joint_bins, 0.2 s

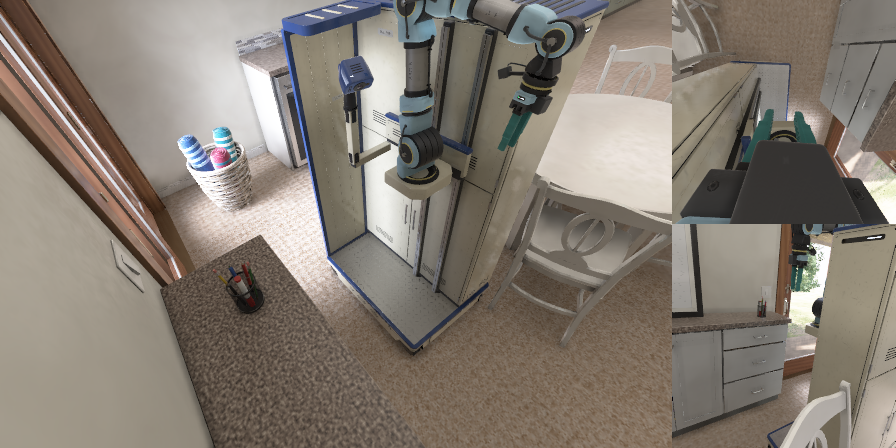R joints 7 -16 15 119 -2 82 10, 420 -98 501, -9 -12 -99, -4 -99 12, 30. Torso joints 699. Camera 767 -837 972, -61 35 -71, 58 81 -11

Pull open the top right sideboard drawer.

136 132 122 144 112 116 126 95 128
